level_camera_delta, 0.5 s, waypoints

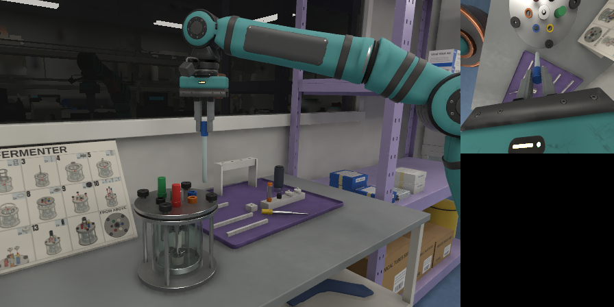R -62 81 775, 0 100 0, -99 0 16, 17. Base. Camera 1212, 0 19 98, 100 -2 0

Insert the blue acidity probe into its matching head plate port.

R476492433499500500483
